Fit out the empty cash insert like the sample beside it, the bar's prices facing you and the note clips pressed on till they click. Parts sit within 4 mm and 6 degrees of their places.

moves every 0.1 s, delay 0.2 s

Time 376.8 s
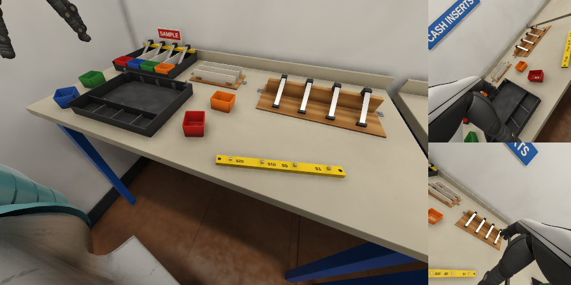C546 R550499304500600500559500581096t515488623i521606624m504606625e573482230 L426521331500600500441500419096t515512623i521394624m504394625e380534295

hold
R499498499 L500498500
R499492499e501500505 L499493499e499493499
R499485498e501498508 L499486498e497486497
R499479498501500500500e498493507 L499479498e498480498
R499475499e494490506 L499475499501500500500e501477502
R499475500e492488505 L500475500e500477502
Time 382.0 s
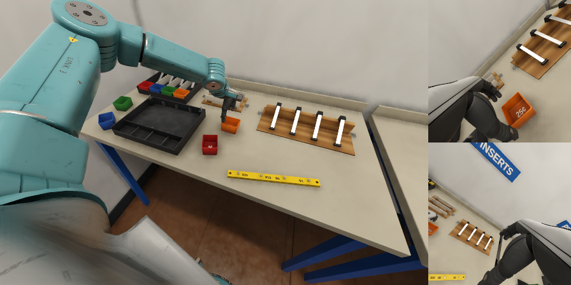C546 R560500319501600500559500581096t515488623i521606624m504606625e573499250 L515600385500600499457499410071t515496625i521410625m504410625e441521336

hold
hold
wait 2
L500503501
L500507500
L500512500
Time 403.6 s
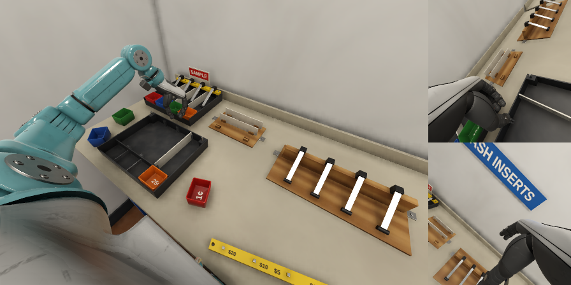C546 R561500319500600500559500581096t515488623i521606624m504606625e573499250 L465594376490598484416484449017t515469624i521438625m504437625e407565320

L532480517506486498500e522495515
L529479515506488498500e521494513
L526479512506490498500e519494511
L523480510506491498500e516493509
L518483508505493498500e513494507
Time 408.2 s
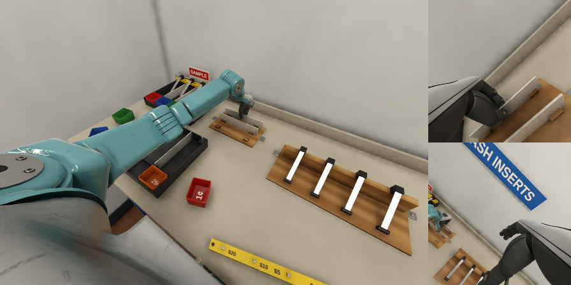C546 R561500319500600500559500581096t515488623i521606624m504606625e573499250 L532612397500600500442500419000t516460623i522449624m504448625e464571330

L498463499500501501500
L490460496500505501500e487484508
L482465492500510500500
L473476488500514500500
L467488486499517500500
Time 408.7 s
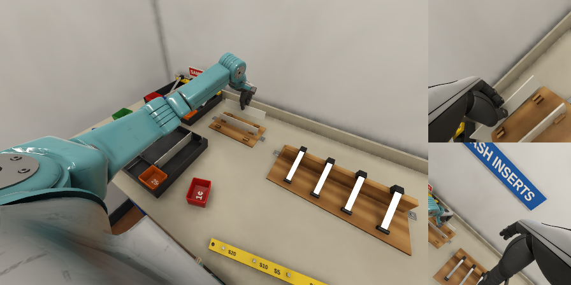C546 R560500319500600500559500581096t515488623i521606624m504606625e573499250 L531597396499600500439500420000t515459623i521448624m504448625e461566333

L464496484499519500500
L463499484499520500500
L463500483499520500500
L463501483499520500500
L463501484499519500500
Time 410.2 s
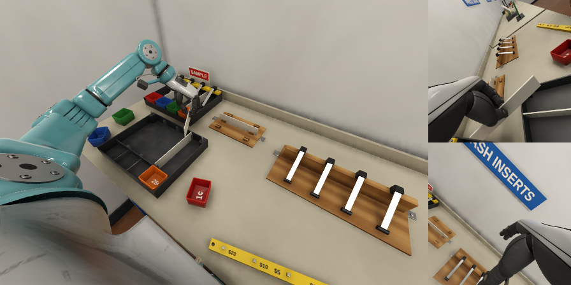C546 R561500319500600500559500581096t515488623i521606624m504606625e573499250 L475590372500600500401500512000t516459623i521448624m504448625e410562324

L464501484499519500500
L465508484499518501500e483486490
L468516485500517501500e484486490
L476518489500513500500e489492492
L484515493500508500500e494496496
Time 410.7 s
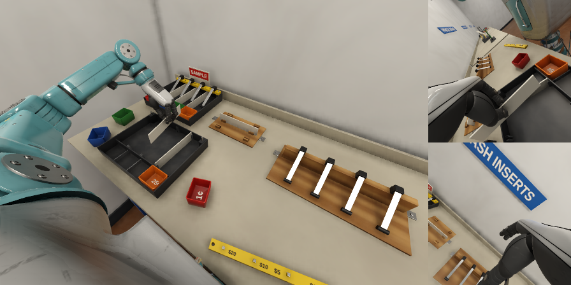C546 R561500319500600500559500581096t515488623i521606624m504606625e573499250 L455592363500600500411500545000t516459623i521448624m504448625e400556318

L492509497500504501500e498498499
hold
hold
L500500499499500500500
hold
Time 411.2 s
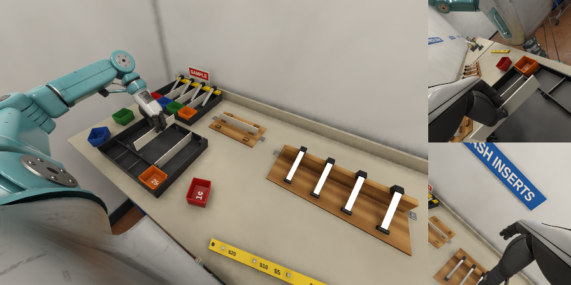C546 R560500319500600500559500581096t515488623i521606624m504606625e573499250 L447598360500600501418499557000t516459623i521448624m504448625e396553315

hold
L500505501499502497500
L500509502499503495500i498525485m501518488
L500512502499503496500
L500512501
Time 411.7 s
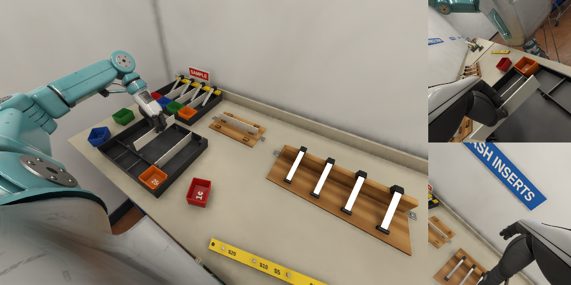C546 R561500319500600500559500581096t515488623i521606624m504606625e573499250 L447599360501600499419502558000t516459623i521448624m504448625e397554316

L501509500
L501507501
L501509501
L500512501
L500515500
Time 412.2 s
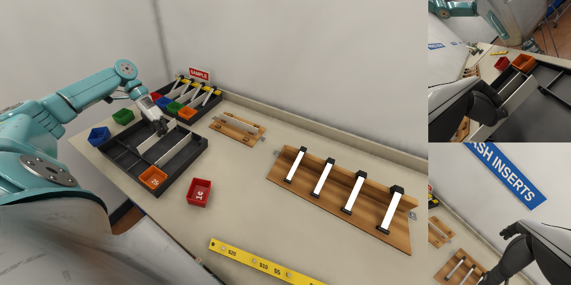C546 R561500319500600500559500581096t515488623i521606624m504606625e573499250 L448604360505600498420505560000t516459623i521448624m504449624e399558316

L500516499
L500514500
L500510500
hold
hold
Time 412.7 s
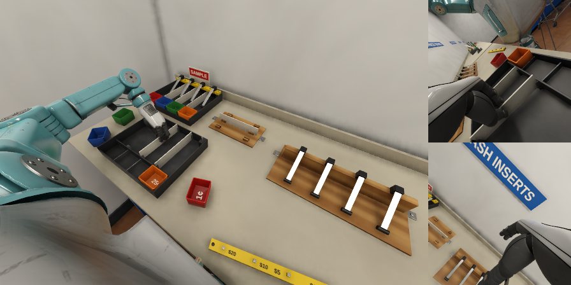C546 R561500319500600500559500581096t515488623i521606624m504606625e573499250 L448611360505600498420505560000t516459623i521448624m504449624e400561316

hold
Lt503478491i499513494m501510495
L500499500t499500500i500501500m500501500
Lt500501500i500499500m500499500
Lt500501500i500499500m499498500
Lt500501499i500498499m500498499
Lt500502499i500498499m500498499
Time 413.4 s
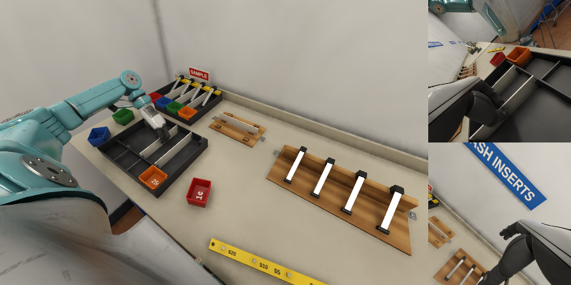C546 R561500319500600500559500581096t515488623i521606624m504606625e573499250 L448612360505600498420505560000t515462624i521447625m504447625e400562316

Lt500506500i501492500m500492500
Lt500506501
Lt500504501i500495501
hold
hold
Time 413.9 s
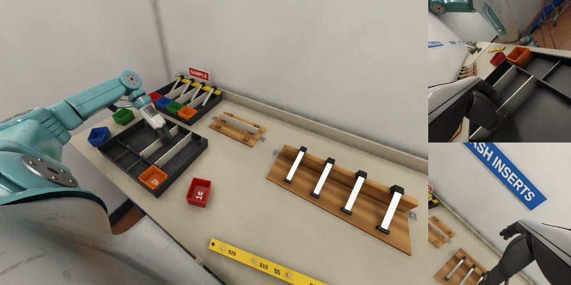C546 R561500319500600500559500581096t515488623i521606624m504606625e573499250 L448612360505600498420505560012t515467623i521440624m504440625e400562316

hold
hold
L501491500500499500500
L504482501500497500500t500501500i500499500m500499500
L511474504500493500500
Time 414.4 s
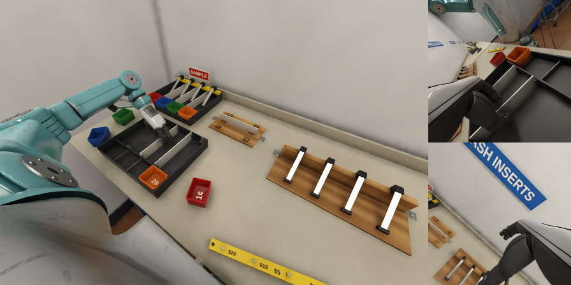C546 R561500319500600500559500581096t515488623i521606624m504606625e573499250 L448612360505600498420505560016t515469624i521438625m504438625e400562316

L519472507500489500500
L526481510500485500500
L531493511499482500500
L533499511499480500500
L533500511500480500500
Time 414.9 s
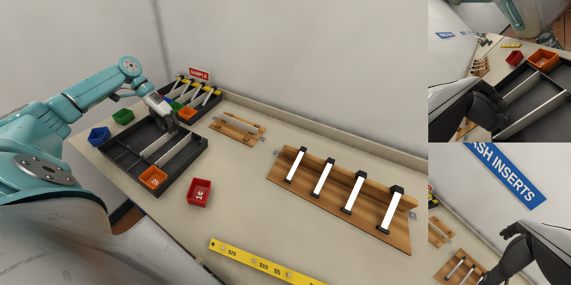C546 R561500319500600500559500581096t515488623i521606624m504606625e573499250 L457601364504600499410504544017t515469624i521437625m504437625e400559317

L533500512500481500500
L533500512500481500500
L533500511500481501500
L532500511500480501500
L532499512500480500500
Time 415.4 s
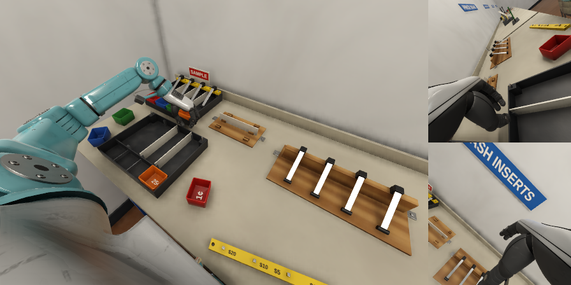C546 R561500319500600500559500581096t515488623i521606624m504606625e573499250 L475601370504600499400504509017t515469624i521437625m504437625e406564320

L532500512500481500500
L533500511500481500500
L533500511500480500500
L533500512500480500500
L533500512500481501500
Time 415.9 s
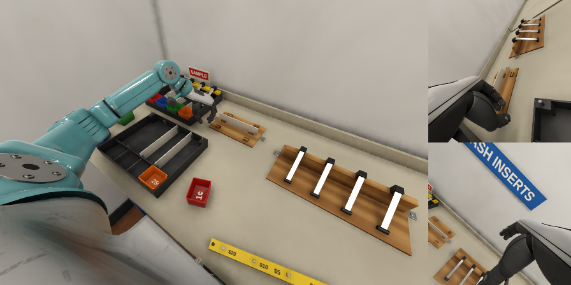C546 R561500319500600500559500581096t515488623i521606624m504606625e573499250 L493600376503600500404502473017t515469624i521437625m504437625e416569324

L532500511500481501500
L532500511500480500500
L532500511500480500500
L533501511500481501500
L532504511500482501500
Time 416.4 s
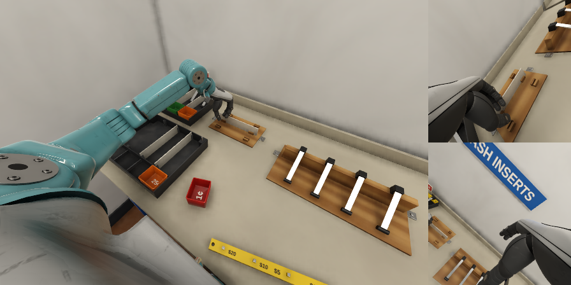C546 R561500319500600500559500581096t515488623i521606624m504606625e573499250 L510601382501600500420501441017t515469624i521437625m504437625e431572329

L529507510501483500500
L521508507501487500500
L513508505500492500500
L506505503500496500500
hold
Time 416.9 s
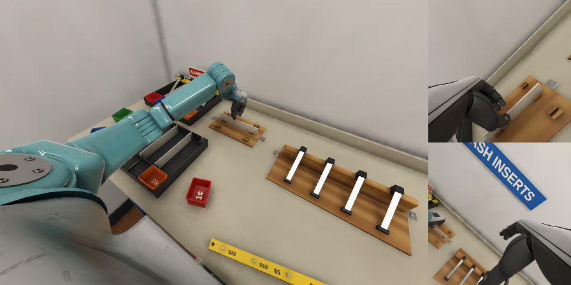C546 R561500319500600500559500581096t515488623i521606624m504606625e573499250 L524603387500600500440500420017t515469624i521437625m504437625e449574330

hold
hold
L500504500
L500508500t500498500i500501500m500502500
L500514499t500496500i500503500m500505500
L500517499
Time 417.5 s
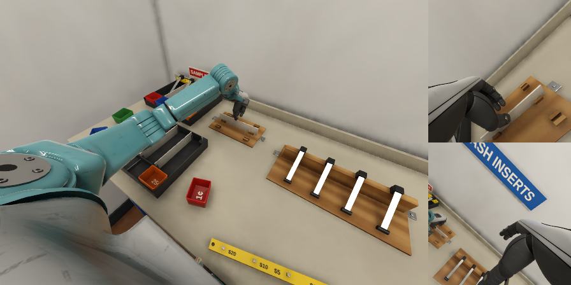C546 R561500319500600500559500581096t515488623i521606624m504606625e573499250 L525605387500600500442500419017t515469624i521437625m504437625e451574330

L500515500t500497500i500504500m500505500
L500509500t500497500i500504500m500505500
L500505500t500497500i500504500m500505500
Lt500497500i500504500m500505500
Lt500497500i500504500m500504500
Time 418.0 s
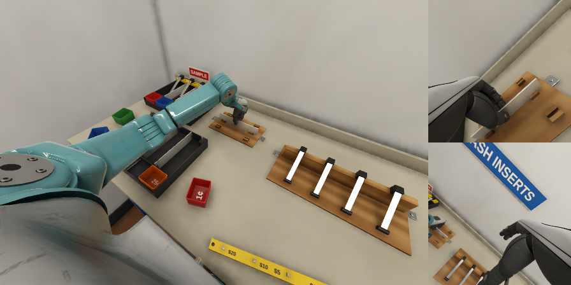C546 R561500319500600500559500581096t515488623i521606624m504606625e573499250 L525611387500600500442500419007t516465624i521442625m504444625e451577329

Lt499500500i500504500m500501500
Lt500501500i500504500
Lt501484494i500509496m501507497
Lt504467484i499519489m501512493
Lt507456473i498526483m501516490
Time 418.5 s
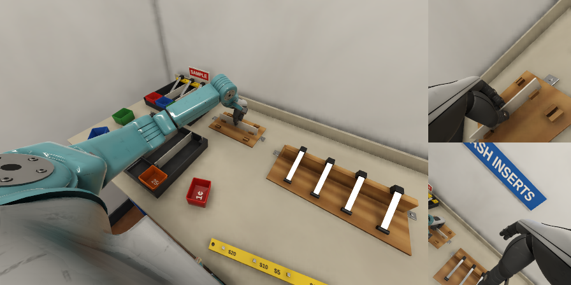C546 R561500319500600500559500581096t515488623i521606624m504606625e573499250 L525612387500600500442500419002t515464624i521447625m504447626e451577329

L500499499t506459474m501516490
L500493499
L499485500500499500500
L493471501500495500500e495487507
L486460501500491500500
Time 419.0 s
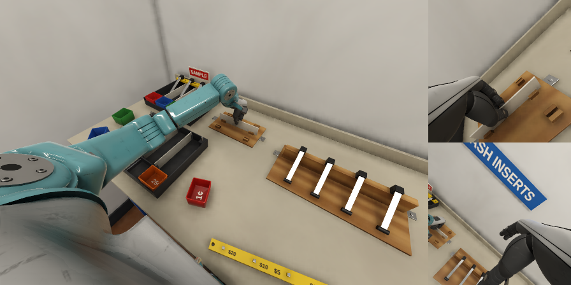C546 R561500319500600500559500581096t515488623i521606624m504606625e573499250 L525611387500600500442500419000t515460623i521449624m504448625e451577329

L477456502500487500500
L471459504500483500500
L468469504499481500500
L467481504499480501500
L466492504500480501500
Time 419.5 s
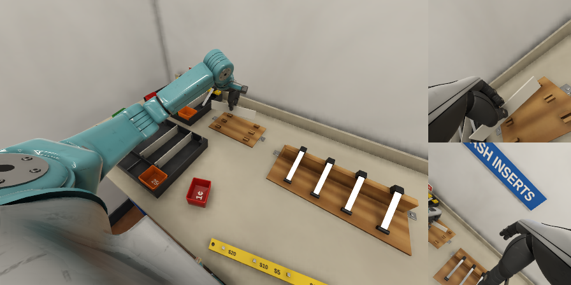C546 R561500319500600500559500581096t515488623i521606624m504606625e573499250 L516592388501600501458501409000t515460623i521449624m504448625e446570332

L467498504500480500500
L467500504500480500500
L466500504500481501500
L467500503500481501500
L467500503500480500500
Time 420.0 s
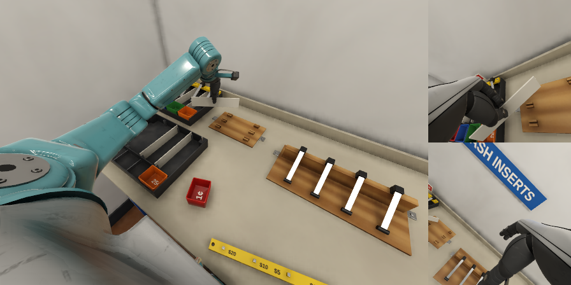C546 R561500319500600500559500581096t515488623i521606624m504606625e573499250 L498587390501600500494500400000t515460623i521449624m504448625e439569332

L467500503499480500500
L467500504499480500500
L467500504500481501500
L467500504500481501500
L466500504500480501500e489495499
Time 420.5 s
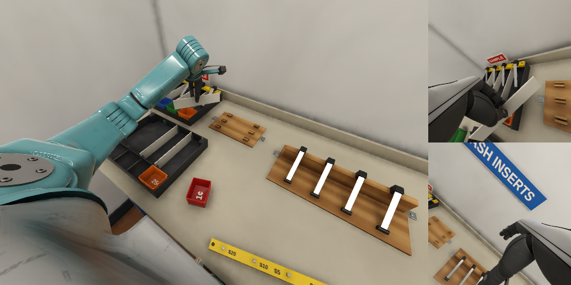C546 R561500319500600500559500581096t515488623i521606624m504606625e573499250 L480587392501600500530499405000t515460623i521449624m504448625e433569331

L467500504500480500500
L467500504500480500500
L467502503500481500500
L467508503500481501500
L470515503500482501500
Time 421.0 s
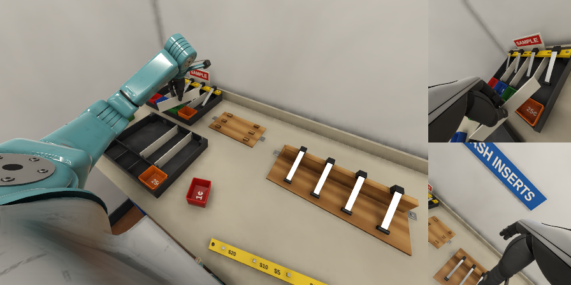C546 R561500319500600500559500581096t515488623i521606624m504606625e573499250 L463587395501600500563500422000t515460623i521449624m504448625e427567330

L478517503500487500500t507461475m502517489
L486515502500492500500
L494509501500496501500
L498503500
hold
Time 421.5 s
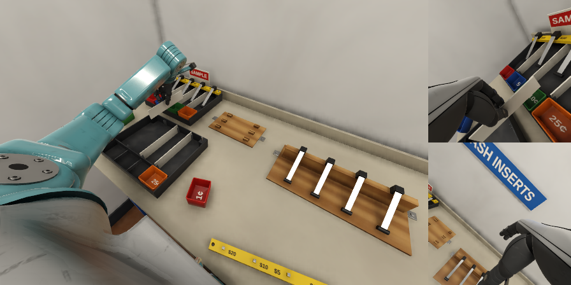C546 R560500319500600500559500581096t515488623i521606624m504606625e573499250 L449593396500600500581500442000t516460623i521448624m504449625e424568328

hold
B496500500
B484500500
B469500500
B456500500
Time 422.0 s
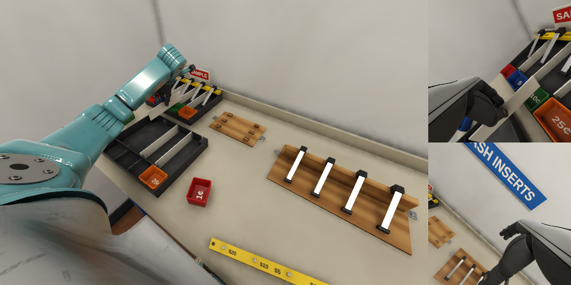C547 R561500319500600499559501581096t515488623i521606624m504606625e573499250 L448594396499600500582500443000t516460623i521448624m504449625e424568328

B450499500
L500500499 B451499500
B460500500
B474500500
B490500500
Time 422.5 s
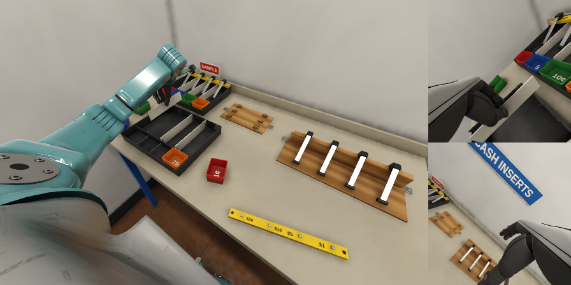C546 R560500319500600500559500581096t515488623i521606624m504606625e575499253 L449594396500600500582500443000t516460623i521448624m504449625e426569331

hold
hold
hold
hold
hold
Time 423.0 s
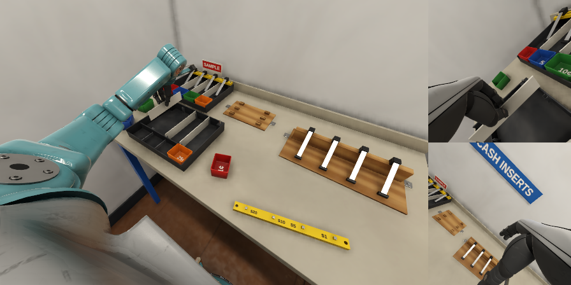C547 R561500319500600500559501581096t515488623i521606624m504606625e573499250 L448594396500600500582500443000t516460623i521448624m504449625e424569328

hold
L501504499501501502500
L501507497503503503500
L501509497504504504500
L501509497503504504500
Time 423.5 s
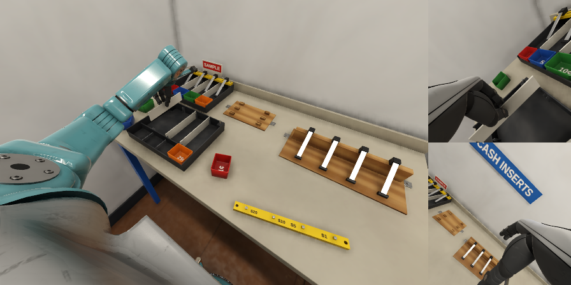C546 R561500319500600500559500581096t515488623i521606624m504606625e573499250 L449595396498600501581502442000t516460623i521448624m504449625e424569328

L501506498502502502500
hold
hold
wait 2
L500503500t505461476
L499508500
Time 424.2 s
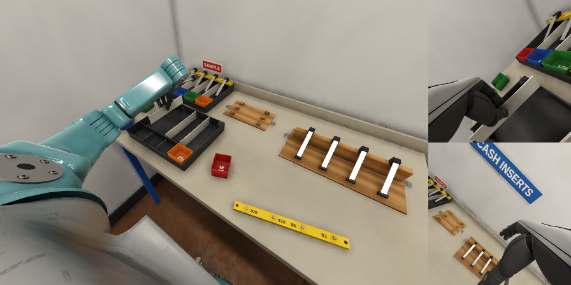C546 R560500319500600500559500581096t515488623i521606624m504606625e573499250 L449598395494600506579508439000t516460623i521448624m504449625e422571326

L499511500
L500512501
L501509501
L502507502
L501508501
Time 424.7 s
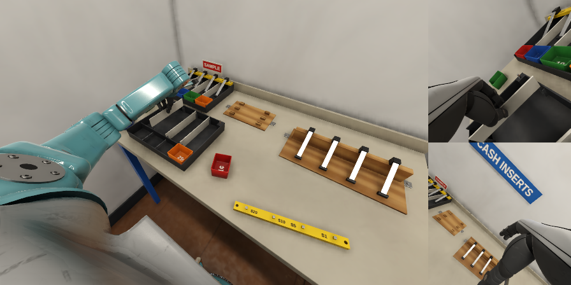C546 R561500319500600500559500581096t515488623i521606624m504606625e573499250 L449603395494600505579508439000t516460623i521448624m504449625e422573325

L500512500
L499516500
L500516500
L500513499
L500509500
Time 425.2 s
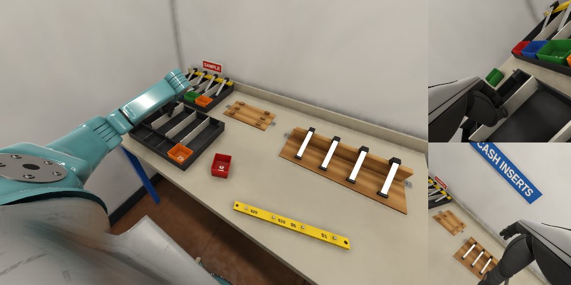C546 R561500319500600500559500581096t515488623i521606624m504606625e573499250 L449609396494600505579508439000t516460623i521448624m504449625e422575324

L500504500
hold
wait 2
Lt502478490i499514493m501509495
Lt499500500i500501500m500501500
Lt500501500i500499500m500499500
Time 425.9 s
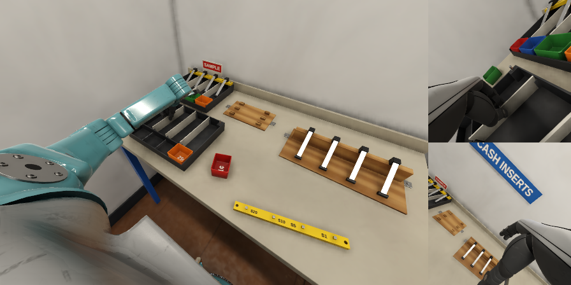C546 R561500319500600500559500581096t515488623i521606624m504606625e573499250 L449612395494600506579508439000t516460623i521448624m504449625e422576323

Lt500501500i501499500m500499500
L500500500t500501499i500498499m500498499
Lt500502499i500498499m500497499
Lt500507500i500492500m500491500
Li500492501
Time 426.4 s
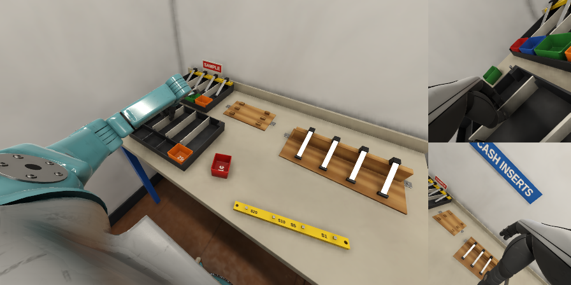C546 R561500319500600500559500581096t515488623i521606624m504606625e573499250 L449612395494600505579508439002t515463623i521446624m504446625e422576323

Lt500504501i500495501
Lt500501501
hold
hold
L499493500
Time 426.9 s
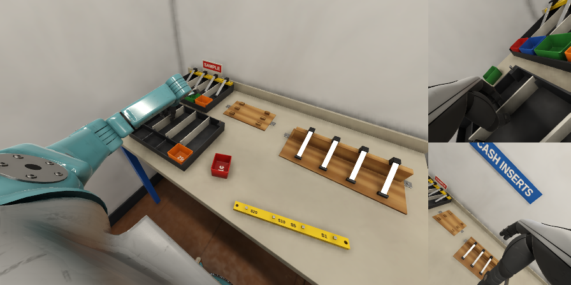C546 R561500319500600500559500581096t515488623i521606624m504606625e573499250 L449612395494600505579508439016t515469624i521438625m504438625e422576323

L497485500500499500500t500503500i501496500m500497500
L491476500500495500500t500509500i501491500m500491500
L484471499500491499500t500514500i500486500m500486500
L476476499500487499500t500517500i500483500m500483500
L469485499499484499500t500518500i500482500m500483500e492489502
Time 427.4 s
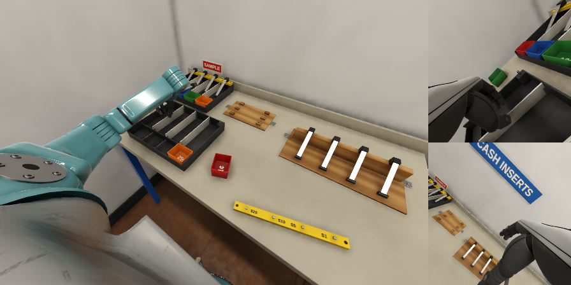C546 R561500319500600500559500581096t515488623i521606624m504606625e573499250 L446605395494600505582508443027t515474624i521432625m504432625e422574324

L467494498499483499500t500515500i500486500m500486500e489487501
L466498498500482499500t500509500e486484500
L466500498500482498500e486482501
L467500498499482498500e488483500
L467500498499482499500e491486500
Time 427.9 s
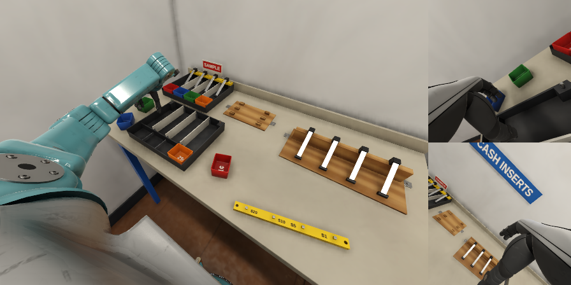C546 R560500319500600500559500581096t515488623i521606624m504606625e573499250 L430599394495600503595505470070t515496624i521411625m504410625e417567325

L467500498500483499500e493489500
L467500498500483498500e495491500
L466500498500483498500e497493501
L468505498500483499500e500496502
L472509499499485499500
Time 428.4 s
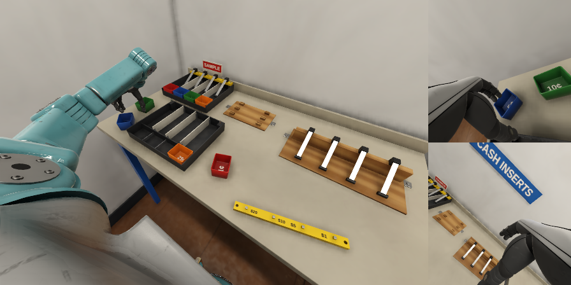C546 R561500319500600500559500581096t515488623i521606624m504606625e573499250 L412599393498600501600502502072t515497624i521410625m504410625e412560326

L479509499499489500500
L487506499500493500500
L494503499
hold
hold
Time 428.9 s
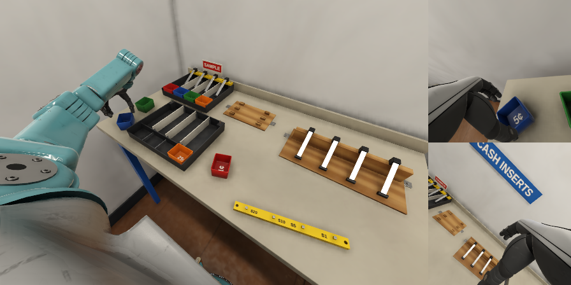C546 R561500319500600500559500581096t515488623i521606624m504606625e573499250 L400603393500600500597500523072t515497624i521410625m504410625e413559327

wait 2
L500503500
L501507501
L501513500
L500516500t500497500i500504500m500503500
L500515500t500495500i500506500m500505500
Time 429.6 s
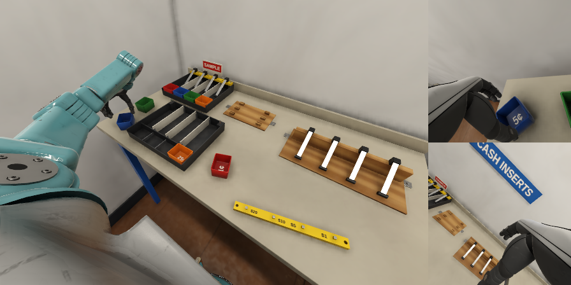C546 R561500319500600500559500581096t515488623i521606624m504606625e573499250 L400604393500600500597500523072t515497624i521410625m504410625e413560327

L501512500t500495500i500506500m500505500
L501507500t500495500i500506500m500505500
Lt500496500i500506500m500505500
Lt500496500i500506500m500505500
Lt500501500i500500501m500505500
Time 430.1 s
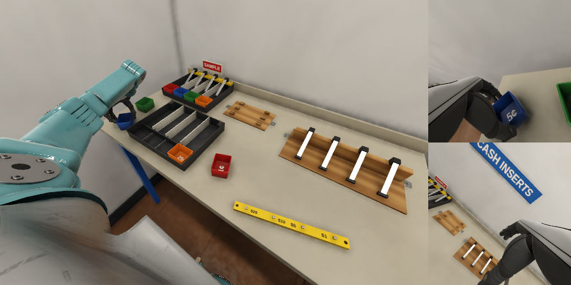C546 R561500319500600500559500581096t515488623i521606624m504606625e573499250 L401611393500600500597500523060t515491624i521417625m504415625e414562326

Li500499500m500505500
Lt500497500i500502500m501500500
Lt500491500i500505500m500500499
Lt500487499i500507499m500501499
Lm500503499
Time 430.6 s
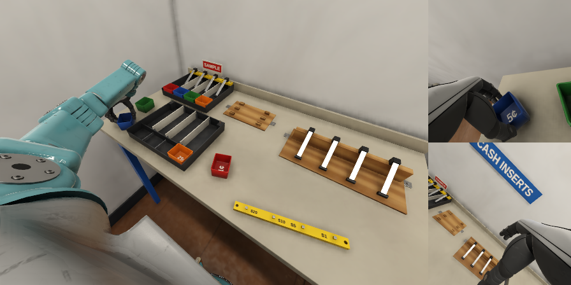C546 R561500319500600500559500581096t515488623i521606624m504606625e573499250 L401611393500600500597500523057t515492624i521420625m504421626e414562326

Lt501489499i500508499m500505499
L500499500
L500494500
L501486500500501500500m500504500
L503473498500505500500
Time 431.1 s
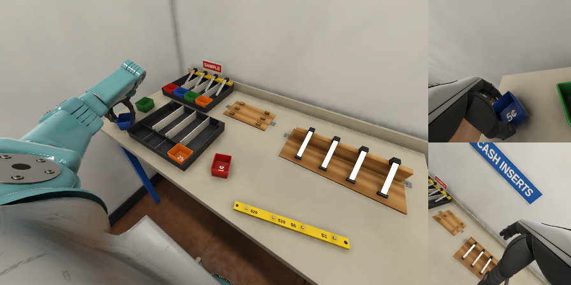C546 R561500319500600500559500581096t515488623i521606624m504606625e573499250 L401611393500600500597500523054t515489624i521421625m504420625e414562326

L505464496500509500500
L507465494500513500500
L509473493500517500500
L510484492500519500500
L510494492499519500500
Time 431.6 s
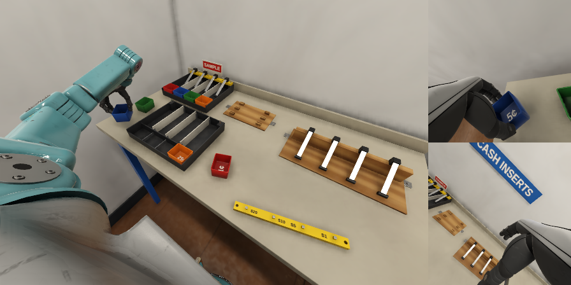C546 R561500319500600500559500581096t515488623i521606624m504606625e573499250 L403597391499600500599500511054t515489624i521421625m504420625e408558324

L510499492499519499500
L511500493500519499500
L511500492500519500500
L510499492500519500500
L510499492499519499500
